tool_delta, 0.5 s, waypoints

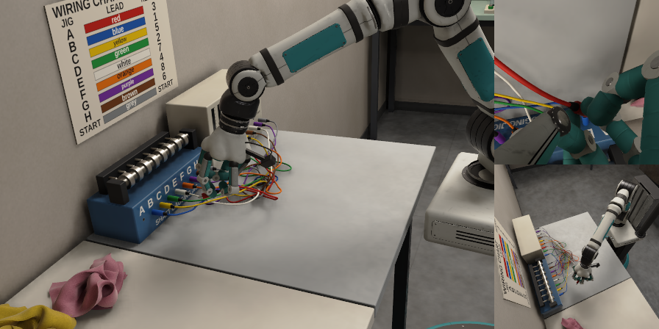R -114 552 1024, -34 94 -4, -93 -34 -11, 19, tips 0 28 100, 26 -8 108, 11 5 140, -11 6 141, -26 -9 108. Camera 666, -3 43 90, 100 8 0

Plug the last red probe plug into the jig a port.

R503568562486476554485t500500500i500500500m483498492r517497491l500500501
